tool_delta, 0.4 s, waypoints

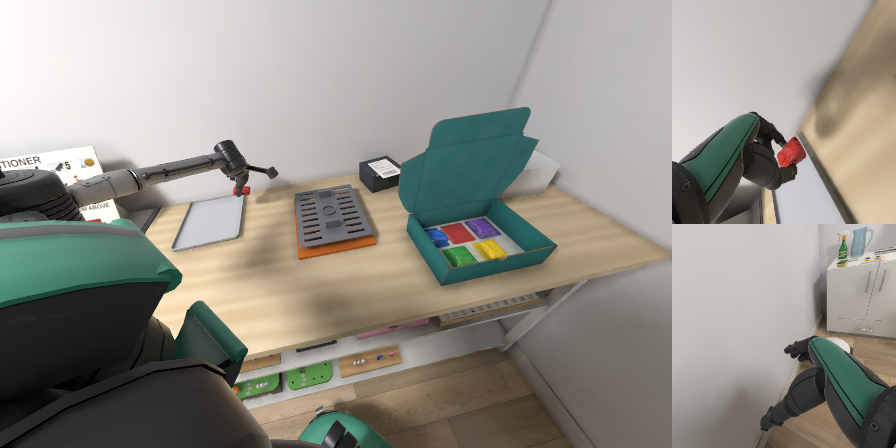R 503 372 -100, 71 64 28, 36 1 -93, 96, tips 15 -12 123, 21 106 124, 4 106 125, -13 107 122, -28 104 102. L -352 388 634, -45 89 11, 4 14 -99, 16, tips 15 -24 124, 15 -67 126, 6 -44 67, -10 -41 60, -21 -40 54. Base. Head 38 36. Camera 472, -6 67 74, 100 8 0

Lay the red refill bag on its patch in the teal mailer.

R500500500 L564546434516487519497t500497500i500502500m500500504r500500503l500501503 B500500500 E499500
